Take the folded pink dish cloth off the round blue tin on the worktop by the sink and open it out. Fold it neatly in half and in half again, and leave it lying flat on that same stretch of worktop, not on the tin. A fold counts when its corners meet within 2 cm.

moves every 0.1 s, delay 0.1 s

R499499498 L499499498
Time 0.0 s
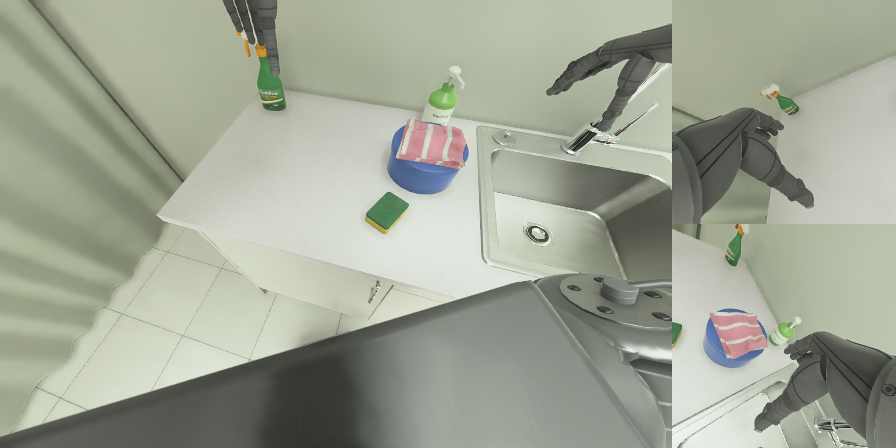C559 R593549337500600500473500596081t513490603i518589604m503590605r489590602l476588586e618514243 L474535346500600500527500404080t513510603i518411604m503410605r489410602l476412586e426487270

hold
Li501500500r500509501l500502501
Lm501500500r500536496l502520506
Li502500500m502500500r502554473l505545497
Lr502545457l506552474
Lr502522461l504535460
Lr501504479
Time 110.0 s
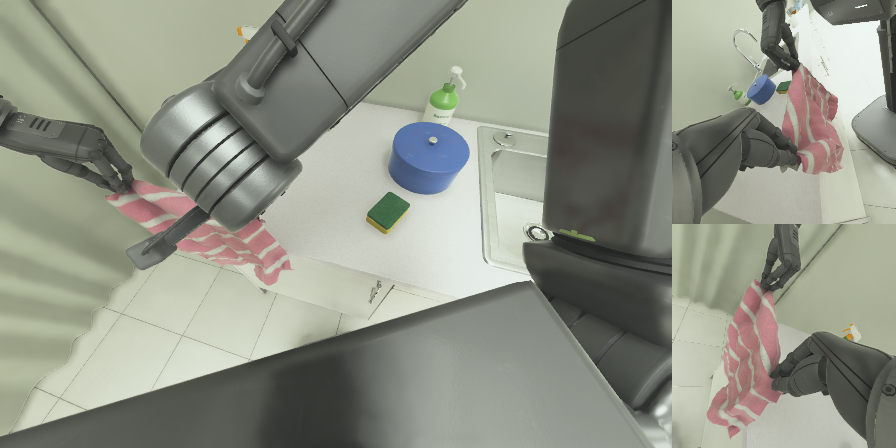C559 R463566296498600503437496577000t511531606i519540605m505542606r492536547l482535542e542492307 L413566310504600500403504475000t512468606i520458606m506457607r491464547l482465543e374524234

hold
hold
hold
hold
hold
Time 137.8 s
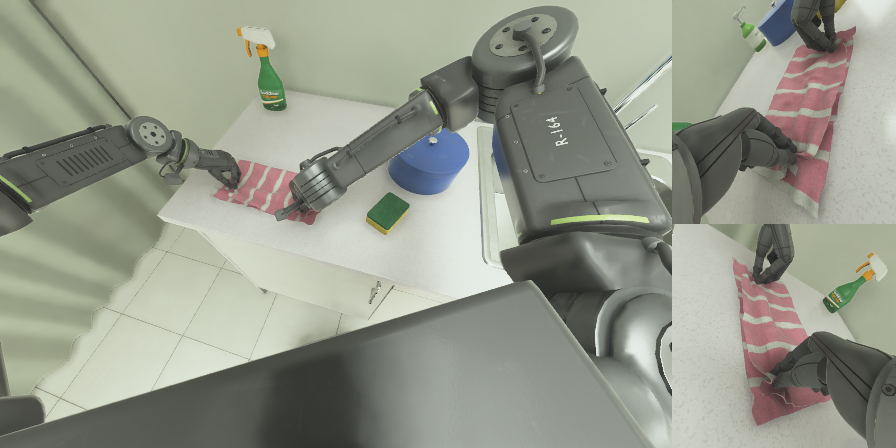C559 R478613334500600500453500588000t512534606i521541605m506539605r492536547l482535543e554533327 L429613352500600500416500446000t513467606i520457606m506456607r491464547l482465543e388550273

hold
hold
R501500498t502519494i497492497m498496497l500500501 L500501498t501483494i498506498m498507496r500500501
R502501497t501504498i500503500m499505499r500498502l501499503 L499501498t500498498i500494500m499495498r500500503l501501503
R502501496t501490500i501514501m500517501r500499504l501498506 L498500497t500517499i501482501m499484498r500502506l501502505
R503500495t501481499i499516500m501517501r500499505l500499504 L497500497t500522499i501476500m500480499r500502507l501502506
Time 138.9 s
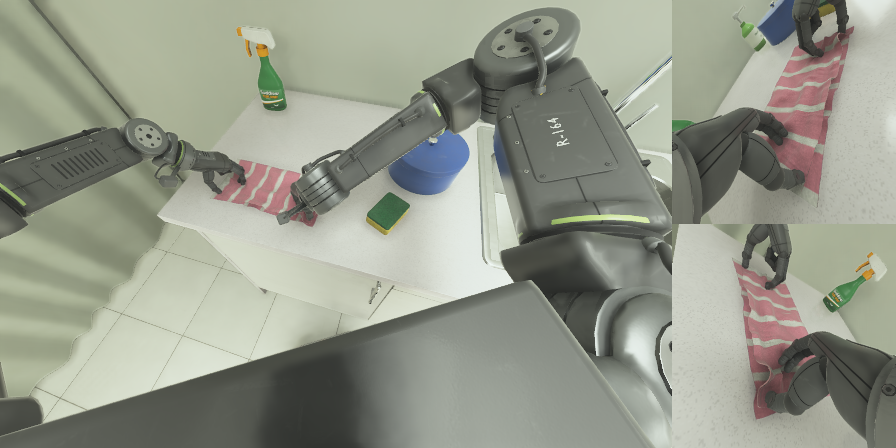C559 R479613332500600500453500588039t513513603i519565604m505562605r492534553l482533548e555533327 L427613350500600500416500446048t513490604i519426603m505432605r492467555l482467549e387550271

R502500495t500509501i500498501m500496499r500500501l501500501 L498499497i501506502l500500501
R502500495t501514499i500496499m500494498r500500498l501500498 L498499497t500499500
R502500496t501515498i499494499m500493498 L498499497
Rt501513498i500493499m500494499 L497499497
Rt500506499m500496500r500500498l500500498 L497499497
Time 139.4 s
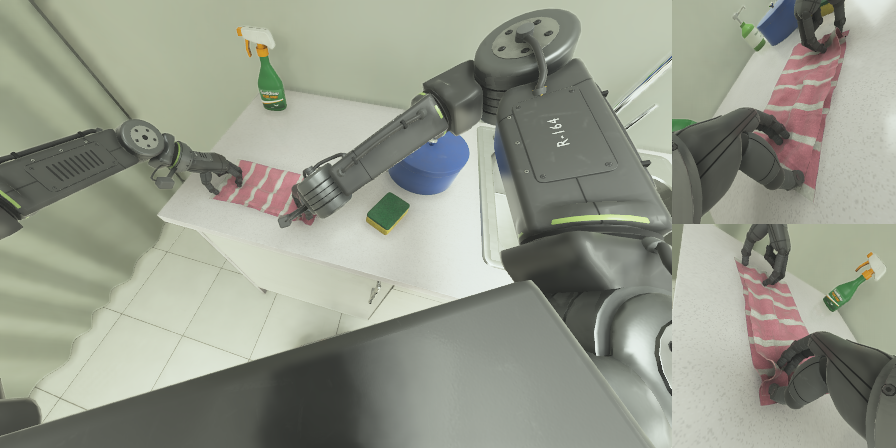C559 R480613330500600500453500588020t514526603i519560604m505556604r492534553l482533547e555533327 L426613350500600500416500446045t513489604i520432605m505432605r492466556l482467550e386550270

Rt500500501r500500498 L497499497
Rt499497501r500500498l500500498 L497500497
Rt499496502i500500501m500499501r500500498l500501498 L498500497
Rr500501499l500501499
Rt500497501l500500501
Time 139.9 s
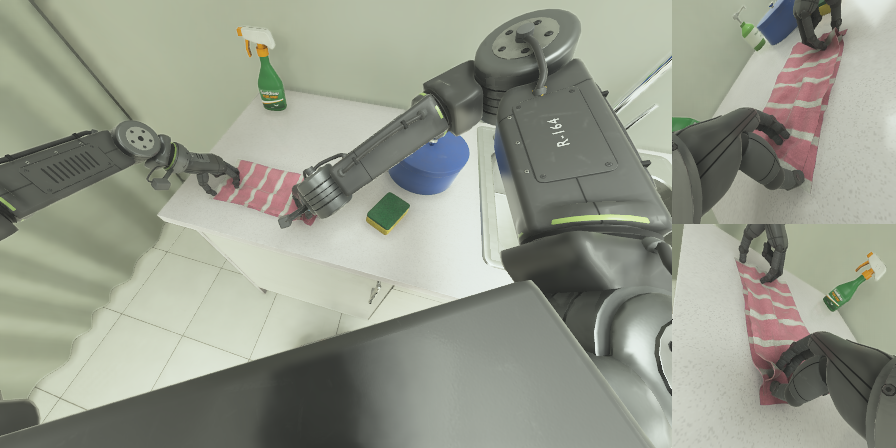C559 R480613330500600500453500588016t513527603i520557605m505553604r492534550l482534545e556533327 L425613349500600500416500446045t513489604i520432605m505432605r492466556l482467550e385550269

Ri500499500r500501501
Rt500499500m500499500r500500502l500499502 L501499499
Rr500500503l500500502
Rt500499500
hold
R502500498t500497500i500502500m500503500r500500501l500500501 L501496499
R504500498t499493501i500505501m500508501r500500501l500500501 L502494500
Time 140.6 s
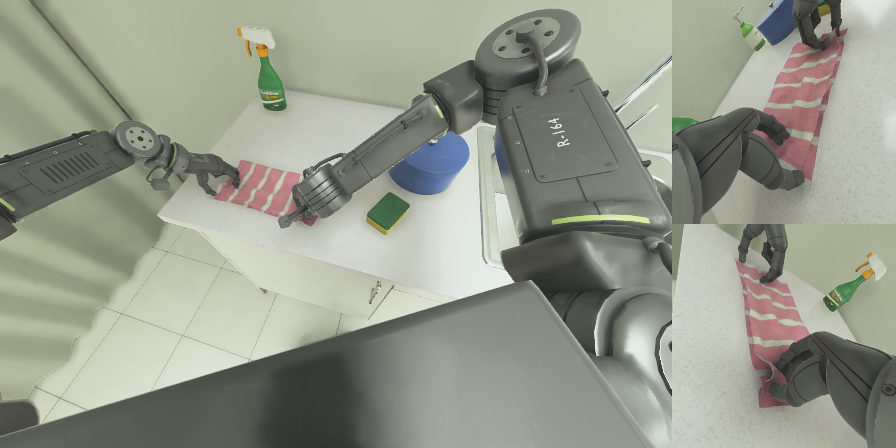C559 R480613330500600500453500588017t513525604i520557605m505552605r492535553l482534548e556533327 L425613349500600500416500446045t513489604i520432605m505432605r492466556l482467550e385550269

R505500497t500491501i500506501m500510501r500500502l500500501 L506493505
R505500497t500491500i500505500m500509500l500500501 L511495511
R505500497t500493500i500504500r500499502l501499502 L510500511
R505500498t500494500 L506504506
Ri500502499 L502505501
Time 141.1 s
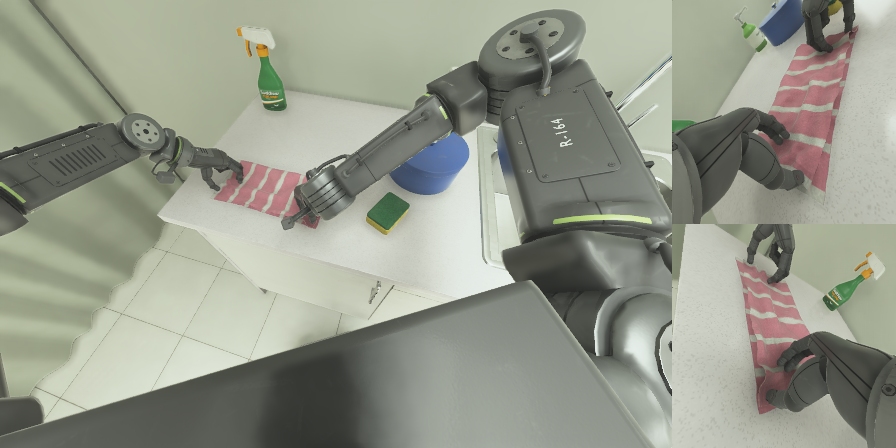C559 R481613329500600500453500588035t513516604i520563605m505563605r492534555l482533550e557533327 L427612352500600500416500446045t513489604i520432605m505432605r492466556l482467550e387550272

L501504499
hold
Rt499500500i500501500
Rt500507500i500498501m500498500r500500499l500500499
Rt501513498i500495500m500495499r500500497l500500498
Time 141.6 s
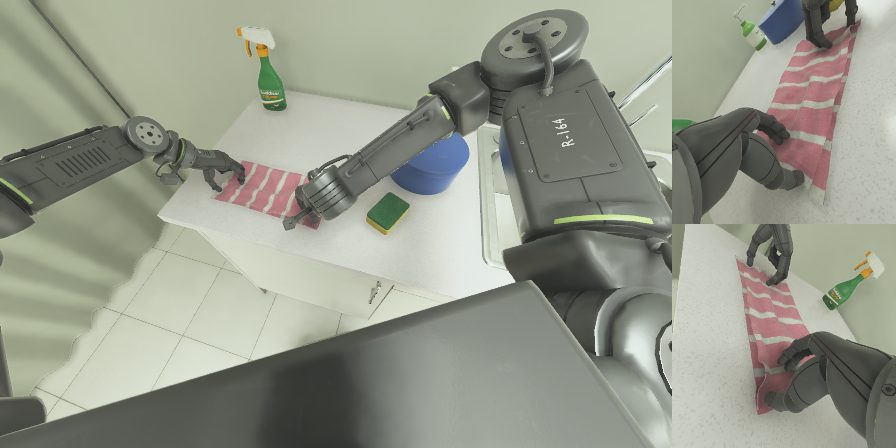C559 R482613329500600500453500588038t513514604i520565605m505564605r492534556l482532550e557533327 L427613352500600500416500446045t513489604i520432605m505432605r492466556l482467550e388551272

Rt501516497i499493499m500493498
Rt501511498i500494499m500494499l501500498
Rt500507499i500495500m500496500r500500498l501500498
Rt500500501i500498501r500500498
Rt499498501r500500498l500500498
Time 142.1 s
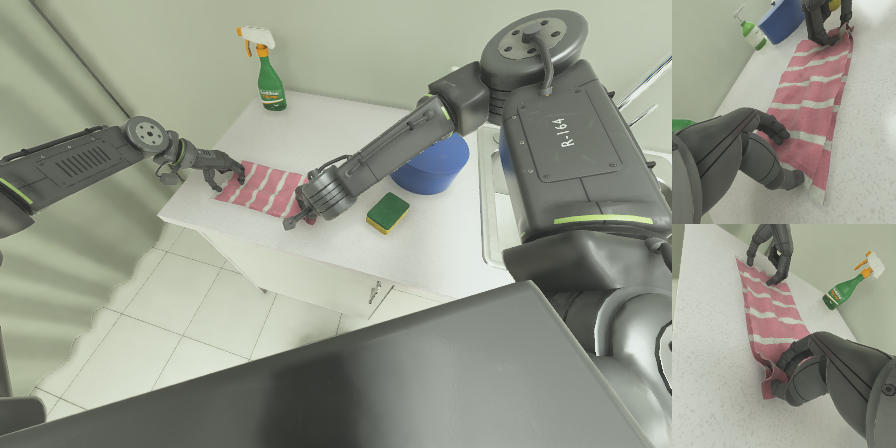C559 R482613329500600500453500588015t514529602i520557604m505556604r492534552l483533547e557533327 L427613352500600500416500446045t513489604i520432605m505432605r492466556l482467550e388551272

Ri500499500r500500498 L500500498
Rt500497501m500499501r499501498l500501499 L499500496t500501500
Rm500500501r499501499l500501500 L497500494
Rt500498501r499501501 L496500493
Rr500500502l500500502 L495500493
Rt500498500r500500502 L496500493
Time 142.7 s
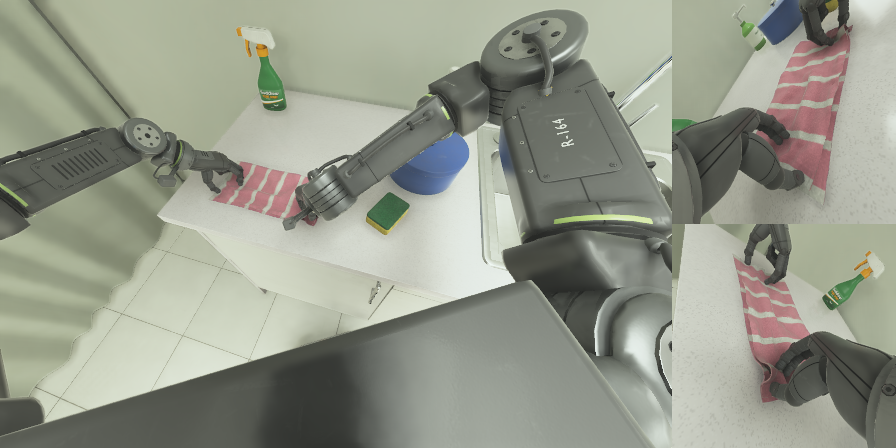C559 R482613329500600500453500588017t513526604i520556605m505556605r491534550l482534546e557533327 L426613351500600500416500446045t513489604i520432605m505432605r492466556l482467550e387551271

Rr500500502 L497500493
Rl500500501 L498500495
Rr500500501l500500501
Rr500500501
Rr500500501
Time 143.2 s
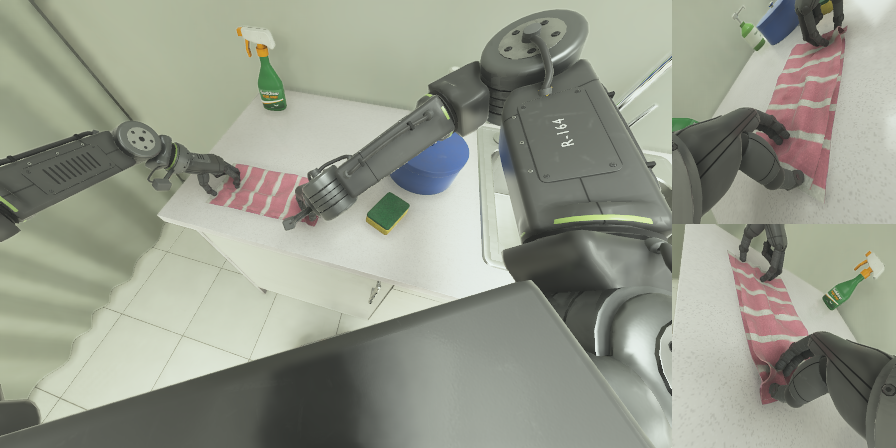C559 R482613329500600500453500588019t513524604i520556605m505556605r492534554l482533548e557533327 L425613349500600500416500446045t513489604i520432605m505432605r492466556l482467550e385551269

Rl500500501
R500495499t500499500i500501500r500500501 L501496499t500501501
R500483500t500495501i500504501m500504501e503487497 L501485498e500491500
R499473504500498500500t500491501i500508501m500508501r500500501e506480495 L503476497501502500500e499487499
R496473510500492500500t500490500i500509500m500509500r500500501l501500501e507479494 L507476494502508500500
R493481516500486500500t500492500i500506500 L512483490503514500500t500497499i500503500m500503500
R490491522500482500500 L515492488503518501500t500498499i500502500m500502500
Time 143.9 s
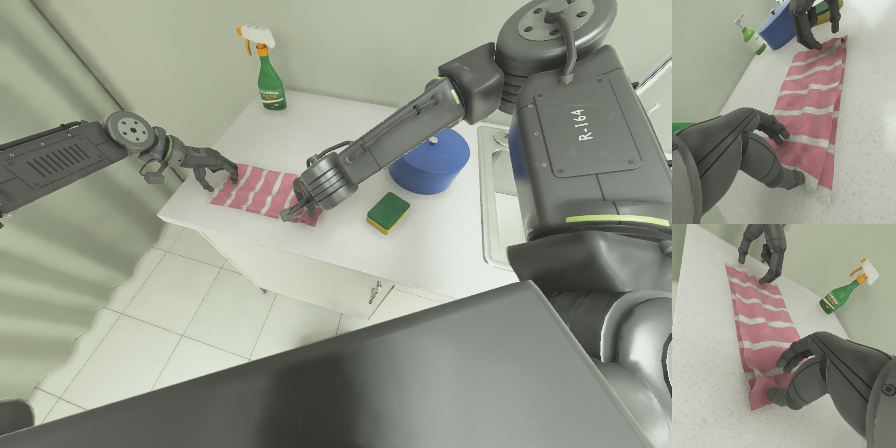C559 R481606330500600500450500587033t513517604i520563606m505562606r492534555l482533549e559528326 L426607348500600501414500449046t513490605i520432605m505432605r492466556l482467550e385547268

R489497526500480500500 L517497487503520501500t500501499m500501500
R489500527500479500500 L517499487504521501500t500499500
R489500527500479500500e496494499 L518499485504521501500t500493499i500503500m500503499r500500499l500500499
R488499526500479501500e492495500 L518499485504521501500t500499500i500500501m500501500r500500499l501500500
R488499526500479501500e491499501 L517499485504521501500t500499500i500501500r500500501
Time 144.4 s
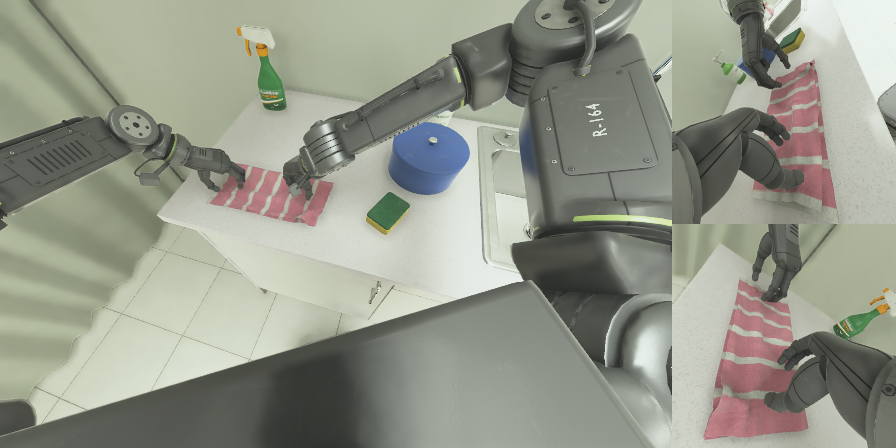C559 R476605341501600499427501569040t513513604i520566605m505565605r492534555l482533550e560525325 L432605343500600507403501475041t513487604i520434605m505434605r492466555l482467550e385548268

R488499527501479501500e492507503 L517500485504522501500i500499500r500500501
R488500527501479500500e492516505 L518500486504521500500t500501500
R488500527501479500500e494522506 L518500486503521501500
R486501526500479500500 L519501486503520501500
R483503524500481501500 L521502486503518501500
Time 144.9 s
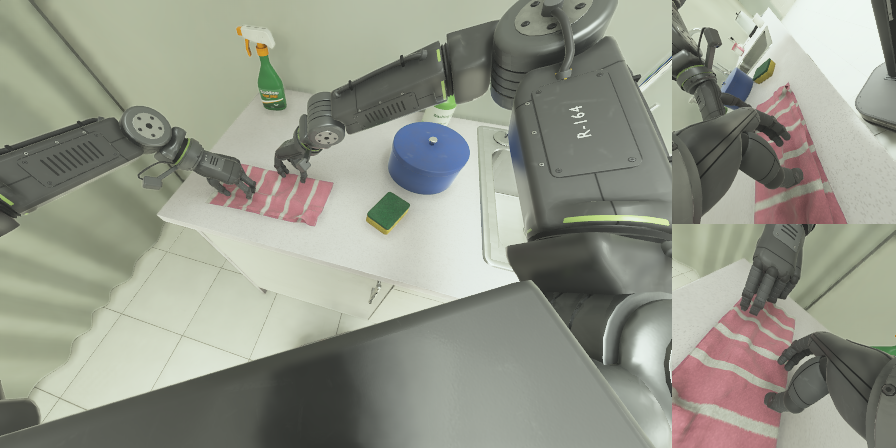C559 R471604353501600500410501543040t513513604i520566605m505565605r492534555l482533550e557528326 L440605337501599513400500507040t513487604i520434605m505435605r492466556l483467550e386549270

R480505520500485501500 L524505486503514500500
R477507514 L526507488e506502507
R479507509 L524508491
R485505504 L515505494500501500500
hold
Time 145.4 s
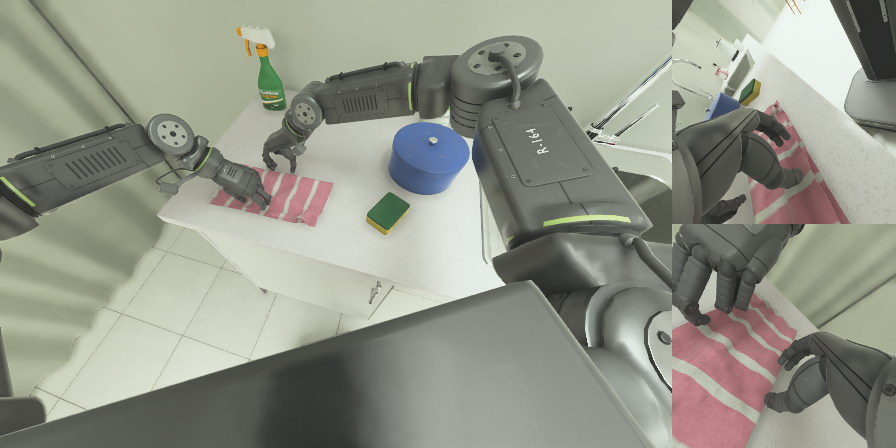C559 R462607361501600499403501525040t513513604i520566605m505565605r492534555l482533550e549540328 L449608333503599516403499525040t513487604i520434605m505435605r492466556l483467550e388550272

hold
hold
L501499499
R501500498 L501500499500501500500
R501502498501501500500 L500502497500505500500
R501503497501501501500 L500505495500509500500
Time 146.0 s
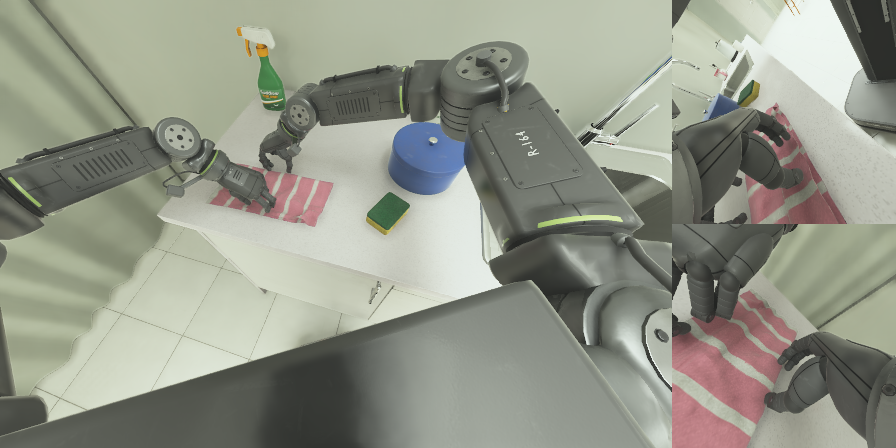C559 R460608362501600500403501525040t513513604i520566605m505565605r492534555l482533550e547541328 L451609332503599515403499526040t513487604i520434605m505435605r492466556l483467550e389550273

R502504497501502501500 L500506495500510500500
R502504497 L500506496500508501500
R501505497500502501500 L500506498
R501504497 L500505498
hold
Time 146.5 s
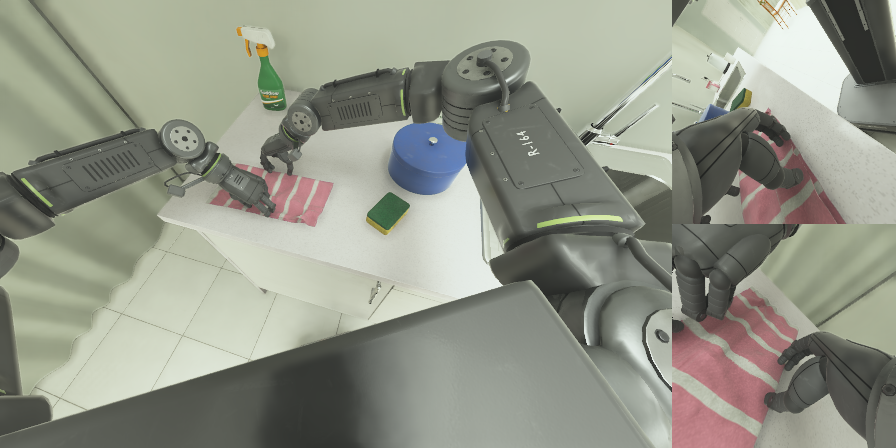C559 R460610361500600500404499527040t513513604i520566605m505565605r492534555l482533550e548541328 L451611331505599515407499536040t513487604i520434605m505435605r492466556l483467550e390552274

hold
hold
R500501498501501500500 L501500499
R500502498 L501502499
R500503498 L502502500500496499500
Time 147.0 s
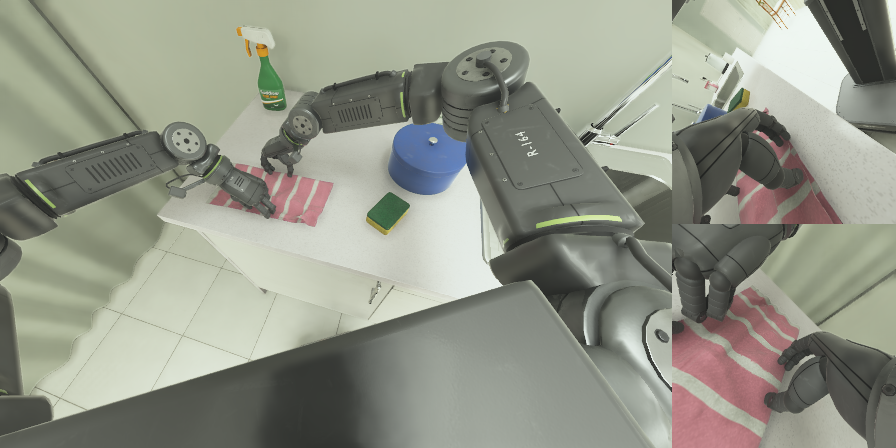C559 R460611361499600501404499529040t513513604i520566605m505565605r492534555l482533550e548541328 L451612331504599515407499537040t513487604i520434605m505435605r492466556l483467550e390553274

R500503499 L502502502500491499500
R500503499
R501504499 L501501501500495500500
R501504498
R501504498 L501501499
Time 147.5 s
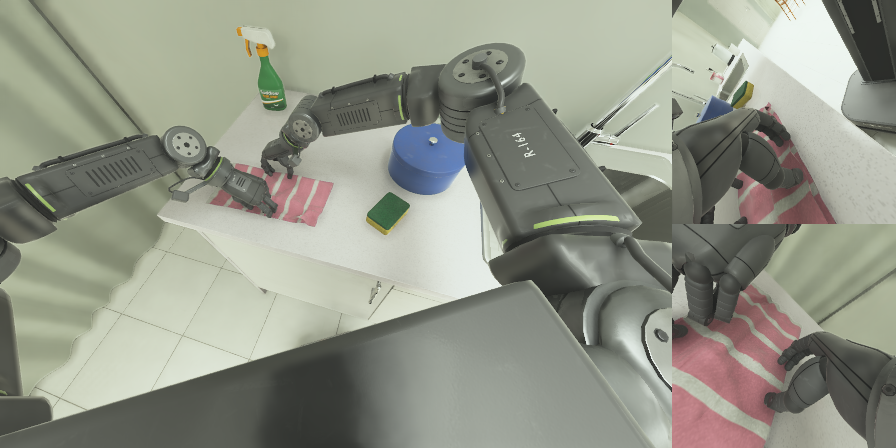C559 R460613361499600501404499529040t513513604i520566605m505565605r492534555l482533550e547541328 L451613331504599515404499529040t513487604i520434605m505435605r492466556l483467550e389553274

hold
R501501499
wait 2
R501501499t500501500 L500502499
R500502499t500503500i500497500m500497500 Lt500497500i500503500m500503500
R499502500t500505500i500495500m500495500 L499503500t500495500i500505500m500505500
R498502500 L498503500
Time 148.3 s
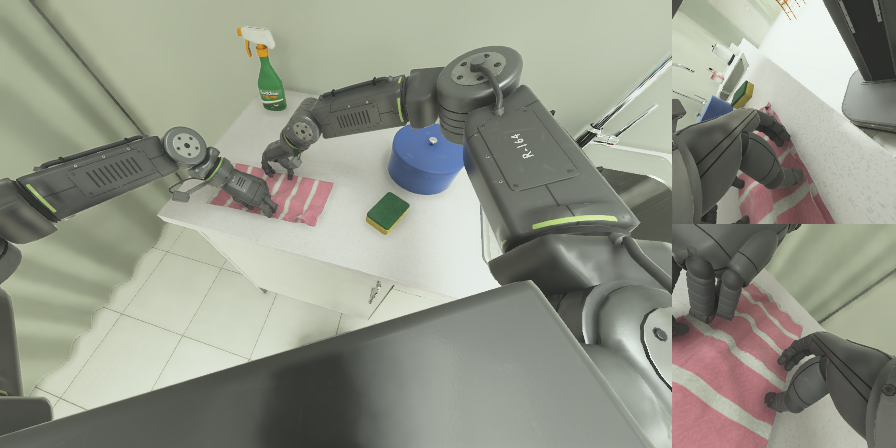C559 R460613361499600501404499529039t513513604i520565605m505564605r492534555l482533550e547542329 L451613332504599515404500529038t512486604i520435605m505436605r492466556l483467550e389554274

R497502501t500505500i500494500m500495500 L496503501t500496500m500505500
R497502501t500504500e493500500 L495503501t500496500i500504500m500504500
R497502501t500504500e493500500 L495502501i500504500
R497502500t500504500e494501500 L496502501t500497500i500504500
Rt501506499i500496499m500497499 Lt500499500i500501500m500501500e500498500
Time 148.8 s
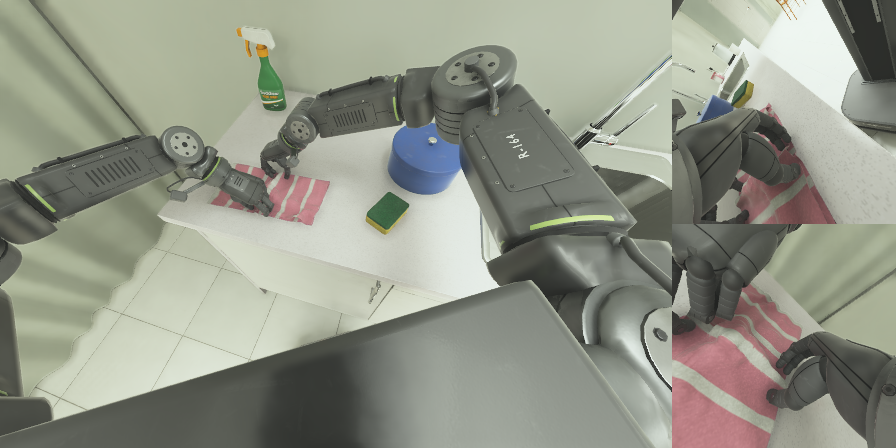C559 R458613362499600501404499529028t512518604i520558605m505558605r492534555l482533550e545542329 L450613332504599515404500529027t512480604i520439605m505442605r492466556l483467550e389554274

R499502500t501513497i500493498m500493498r500500497l500500498 Lt501492499i500504500m500505499r500500498l500500499
Rt502517495i499491497m500491497 Lt502486497i499507499m500508498l500500498
Rt501513497i499493499 Lt502484495i499509498m500509497r500500497
Rt500504499i500497500m500497500r500500498l501500498 Lt501490497m500506498l500500498
Rt499497502i500500501m500500501r500500498 L500502499t500499500i500503500m500502500r500500498l500500498
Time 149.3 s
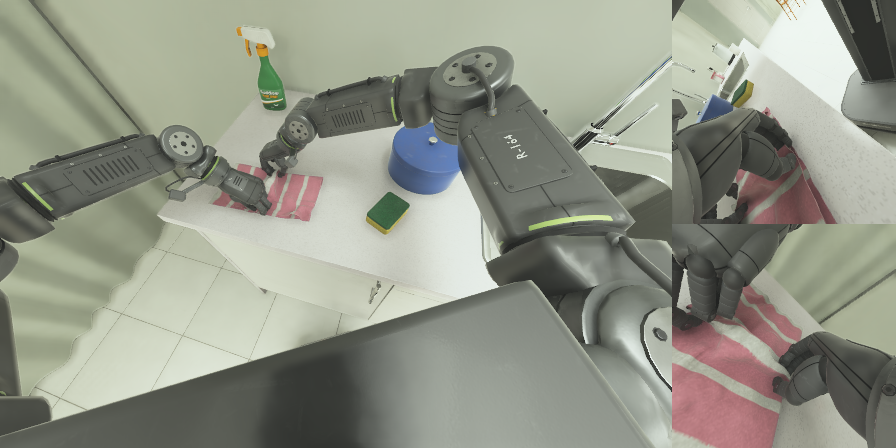C559 R458614362499600501404499529004t514533601i519549603m505550602r492534553l482533548e544542328 L449613332504599515404500529005t514466601i519446604m505451603r492466553l482467548e389553274

Rt500498501i500499501m500499501r500500498l501500498 Lr500500498
Rt500499501r500500498l500500498 Lm500500501r500500498l501500498
Rt500499501i500500501r500500498 L500501499t499503502r500500498
Rt500498502m500500501r500501498 Lt499504502i501499501m500500501r500500498l500500498
Rt500500501i500499500m500499500r500501500l500501500 Lt500502501i501500501r500499499l500499499
Rt500507498i500496499m500496499 L499502499t500495498i500503499m500504499
R500502499t501513495i499492498m500492497r500501499l500501499 L498502500t501489496i500506499m500507498r500499499l500499499
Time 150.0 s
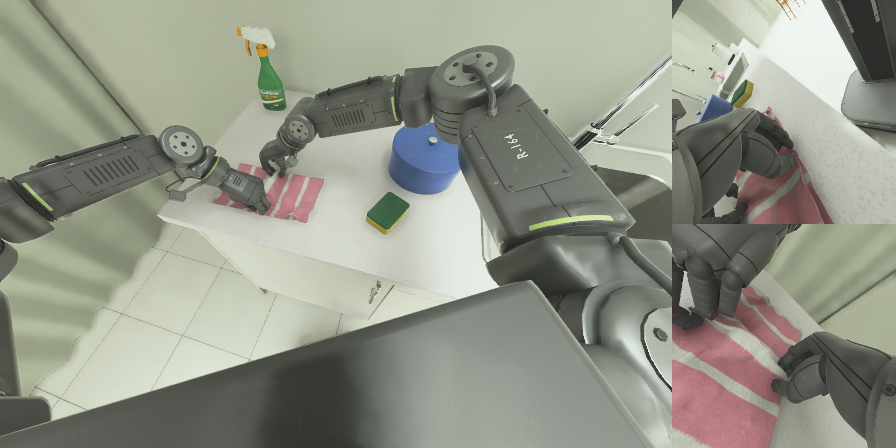C559 R458613362499600501404499529005t513531603i519548604m505549604r492535549l482534545e544542329 L449613332504599515404500529005t513468603i519449604m505451604r492466550l482466545e389553274

Lt501489496r500499498
L498502500i500504499m499505498
Rt501512496i499493498r499501498l500501499 Lt501491497i499504499m499506498l500499499
Rm499494498 Lr499499499
Rt501513495 Lt501491497
Ri499492497m500493497l500500499 L499502500t501490496i500505499m500506497
Rt501514495m500493497 Lr500499499
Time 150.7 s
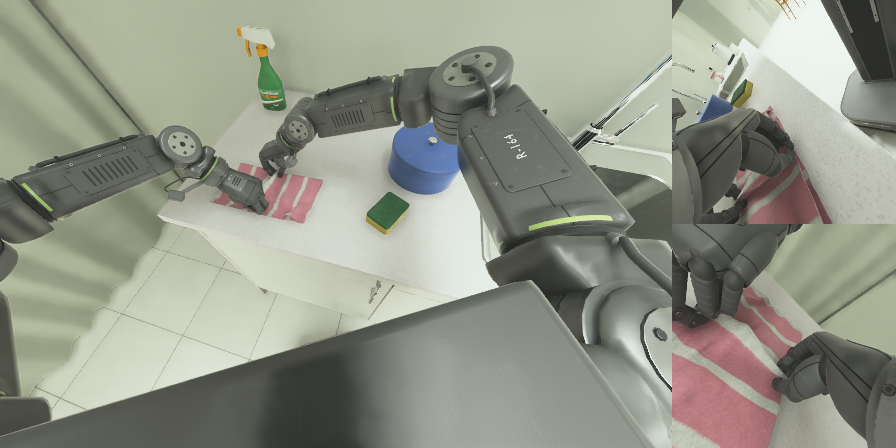C559 R458613362499600501404499529000t513532603i519546605m505545604r491536547l481535543e544542329 L448613333504599515404500529000t514464602i519453604m505455604r491464548l482464543e389553274

hold
Lm500507497
hold
Lt500489496i499505498
R501500499 L500500499
R501490499 L500490500
R500478499 L500478500i499506498
R500467498 L501467500
R500464496t501515494 L502465499t500489495m499508496e499484500
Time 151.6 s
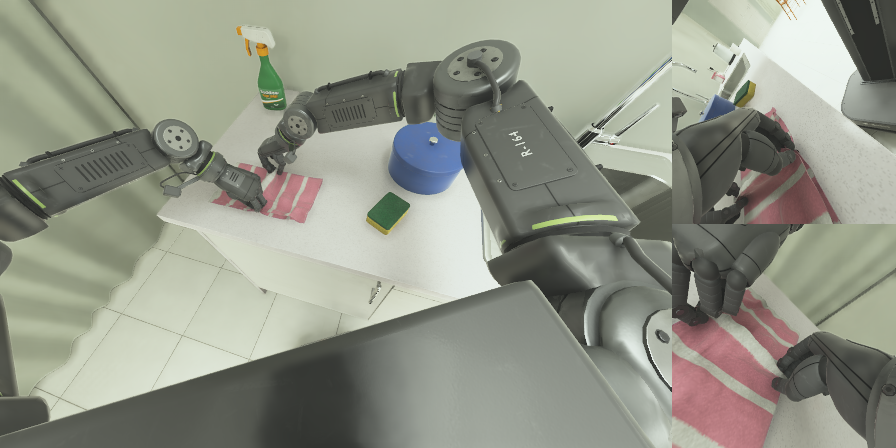C559 R458609361499600501404499529000t513532603i519545605m505545604r491536547l481535543e545540328 L448609332504599515404499529000t514464602i520453604m506455604r491464547l482464543e389552273

R501474496 L502475499e500486501
L501487499e502492503
Le501500501
hold
hold
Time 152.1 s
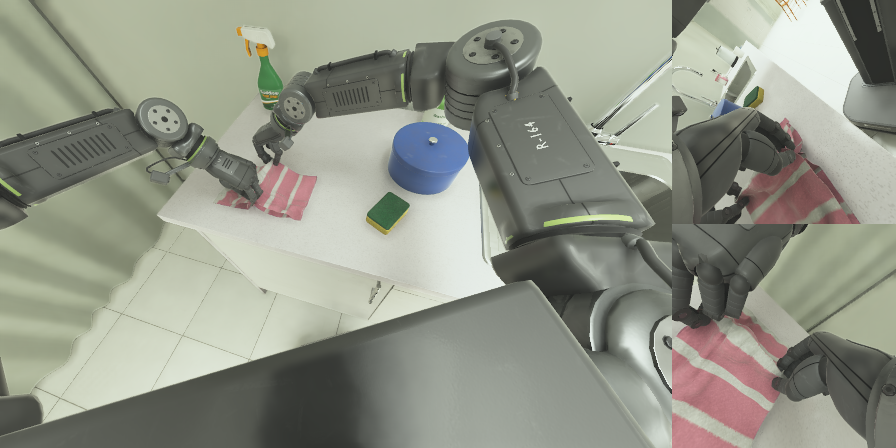C559 R458602361499600501404499529000t513533603i520546605m505545604r491536547l481535543e547536328 L449602333504599515404499529000t515464602i520453604m506455604r491464547l482464543e388547273

hold
hold
R501499499
L501500500
hold
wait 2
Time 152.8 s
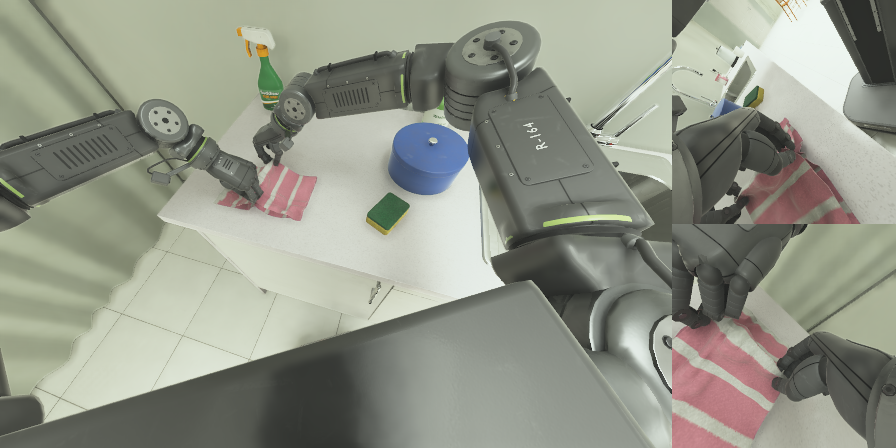C559 R458602361499600501404499529000t513533603i520546605m505545604r491536547l481535543e547536328 L449602333504599515404499529000t515464602i520453604m506455604r491464547l482464543e388548273

L501500499
L501501499t499497499i499499500m499500499r500500501l500501501
L501502499t498514502i500487501m499487501r500501502l501502504
L501503499t498525502i500480501m499478501r500502507l501502506
Lt498527502i500480501m500479501r500502504l500501503
L501501499t499517500i500488500
Lt500507500r500500502l500500501
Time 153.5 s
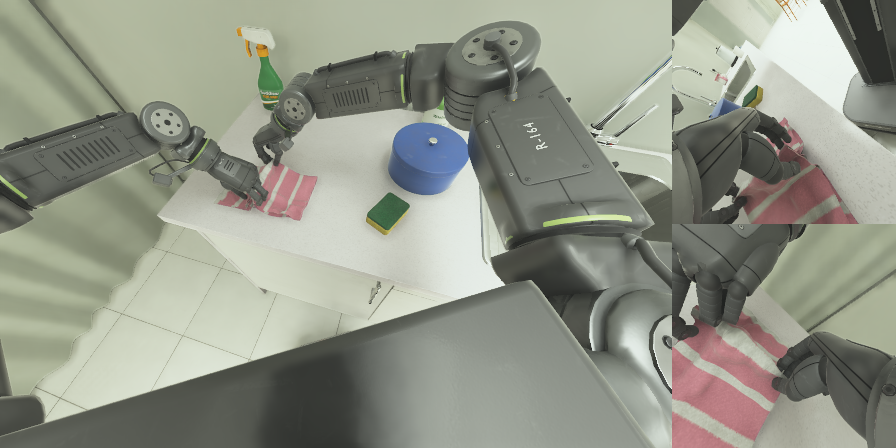C559 R458602361499600501404499529000t513533603i520546605m505545604r491536547l481535543e547536328 L449603333504599515404499529034t513483605i520436606m505436606r492466552l482467548e388548273

L501500499i500499500l501501502
hold
Lr500500502l500500501
L501500502498500501500l500500501
L502500504495500502500
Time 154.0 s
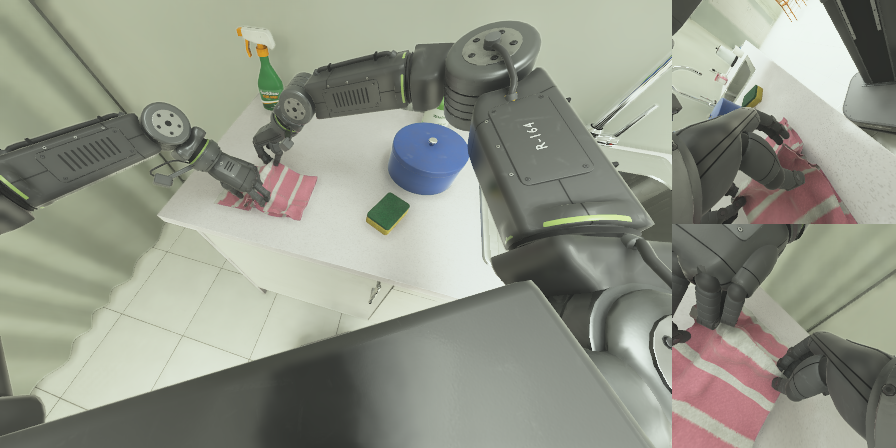C559 R458602361499600501404499529000t513533603i520546605m505545604r491536547l481535543e547536328 L449603333504599515404499529046t513490605i520431606m506432605r492466554l482467549e388549273

L503500506493500502500
L504500507492500502500
L504500507491499502500
L504500506492499503500
L503500504494500502500
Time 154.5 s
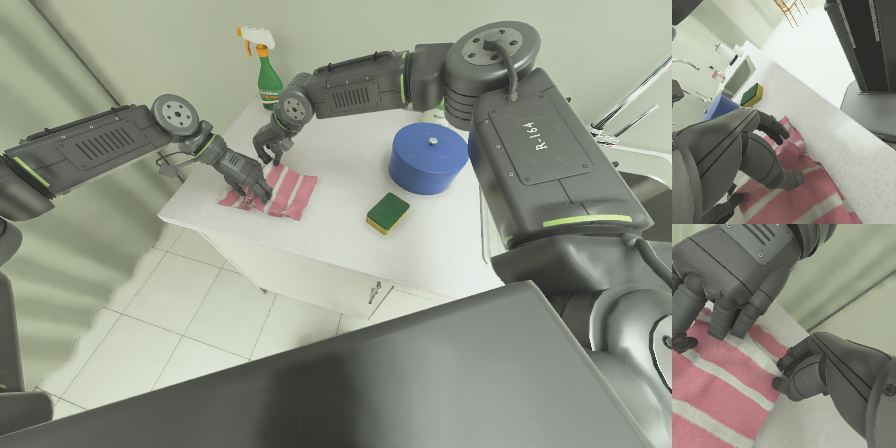C559 R458602361499600501404499529000t513533603i520546605m505545604r491536547l481535543e547536328 L450604335502600505404500529046t513490605i520431606m506432605r492466555l482467550e393549278

hold
hold
hold
L500504498
L499509499
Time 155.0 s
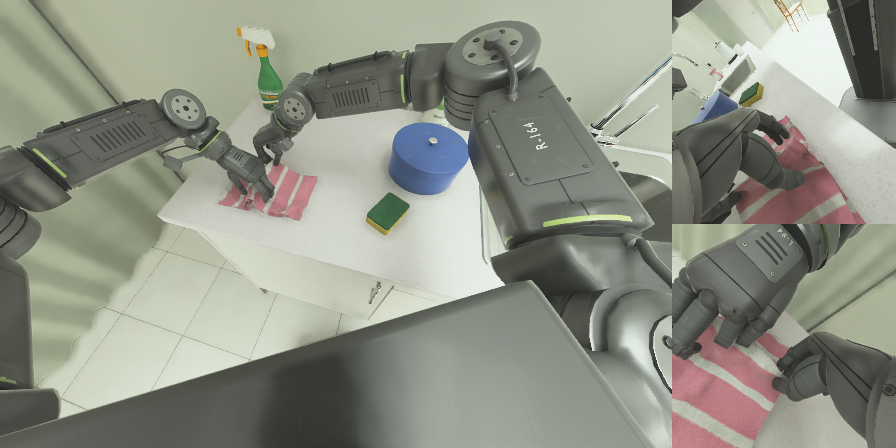C559 R458602361499600501404499529000t513533603i520546605m505545604r491536547l481535543e547536328 L450604336500600500404500529046t513490605i520431606m506432605r492466555l482467550e396549281

L499513499
L499514499501499500500e502505502
L499514499
L499513498
L499509499
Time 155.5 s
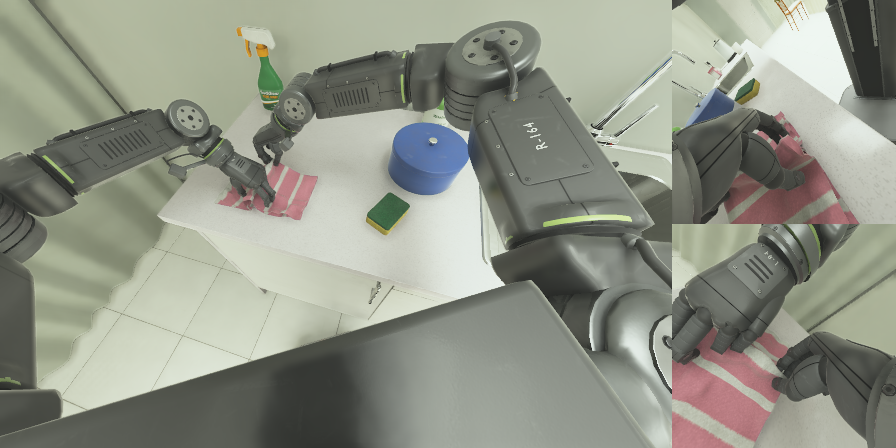C559 R458602361499600501404499529000t513533603i520546605m505545604r491536547l481535543e547536328 L450609336500600500404500528046t513490605i520431606m506432605r492466555l482467550e396551280

hold
L500501499
Lt500497500i500503500m500503500
Lt500495500i500505500m500505500
Lm500505500
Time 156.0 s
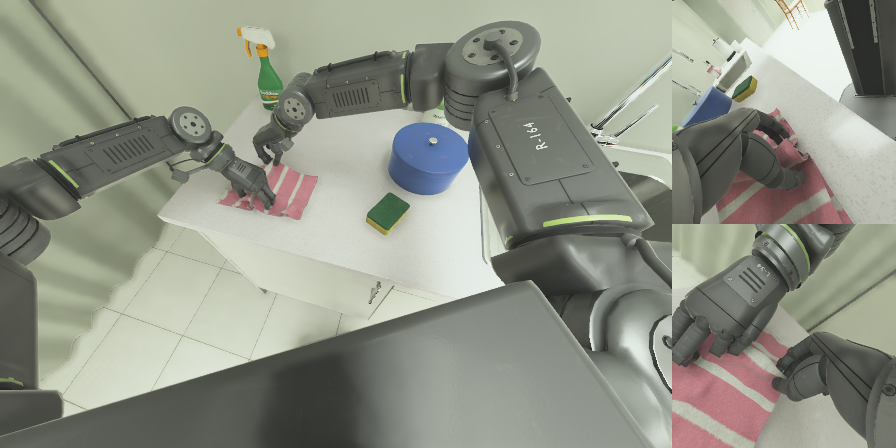C559 R458602361499600501404499529000t513533603i520546605m505545604r491536547l481535543e547536328 L449612336500600501404500528044t513489605i520432606m506433605r492466555l482467550e396552280

Lt500495500i500505500m500505500
Lt500496500i500505500m500505500
Lt500496500i500506500m500505500
Lt500495500i500506500m500505500
Lt500495500i500506500m500506500
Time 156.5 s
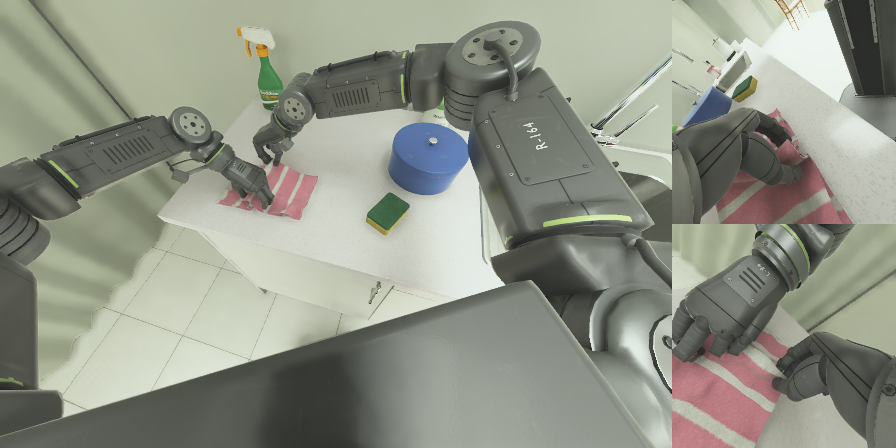C559 R458602361499600501404499529000t513533603i520546605m505545604r491536547l481535543e547536328 L449612336500600501404500528029t513483605i520440606m506441605r492466555l482467550e396552280

Lt500495500i500506500m500506500
Lt500495500i500506500m500506500
Lt500495500i500506500m500506500
Lt500495500i500506500m500506500
Lt500494500i500506500m500506500
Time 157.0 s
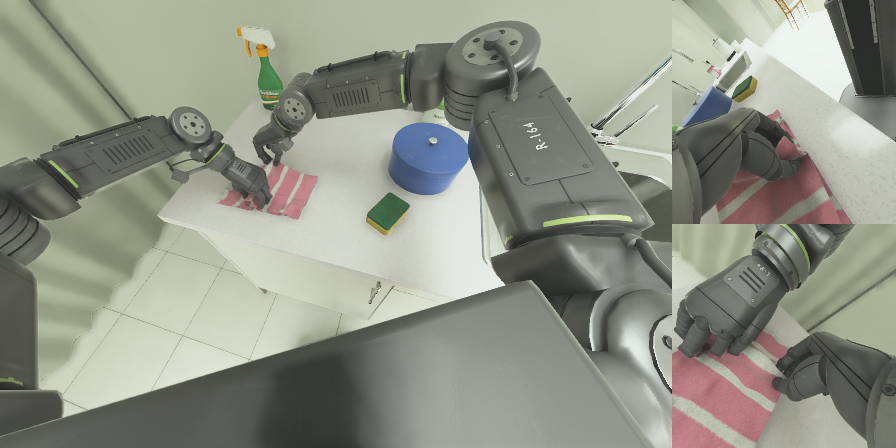C559 R458602361499600501404499529000t513533603i520546605m505545604r491536547l481535543e547536328 L449611336500600501404500528014t513476605i520449606m506449606r492466555l482467550e396552280

Lt500494500i500506500m500506500
Lt500494499i500507499m500506499
Lt500494500i500507499m500506500
Lt500494499i500506498m500506499
Lt500493499i500506498m500506499
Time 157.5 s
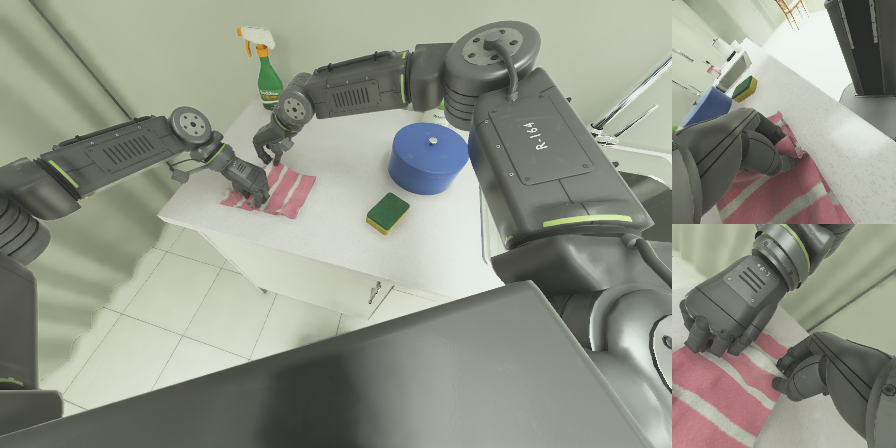C559 R458602361499600501404499529000t513533603i520546605m505545604r491536547l481535543e547536328 L449611336500600501404500528001t513471605i521457606m506457606r492466555l482467550e396552280

Lt500492498i499504499m499505498
Lt501484495i497507498m498507496r500500498l500500498
Lt502477491i495510496m498511494l501500498
Lt502476491r500500498
Lm500511494r500500498l501500498
Li497511495r500500498
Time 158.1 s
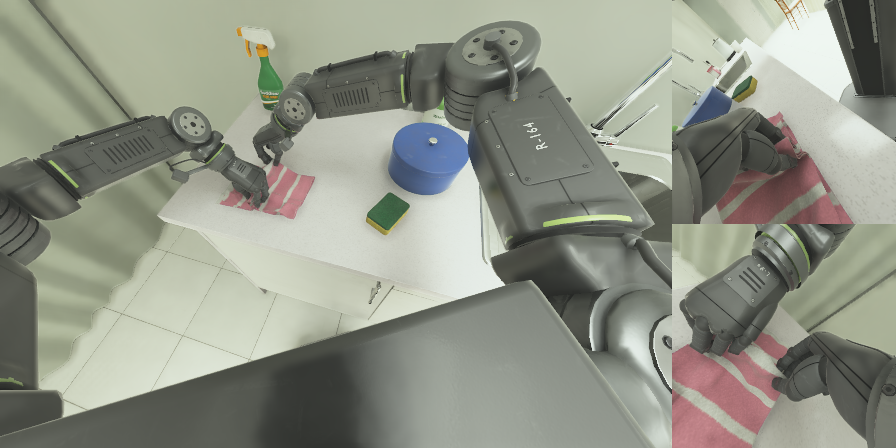C559 R458602361499600501404499529000t513533603i520546605m505545604r491536547l481535543e547536328 L449611336500600501404500528000t512470606i519458606m503459606r492466554l482467548e396552280

Lr500500498l500500498
Lr500500498l500500498
Li499512495r500500498
Lr500500498l500499498
Lr500500498
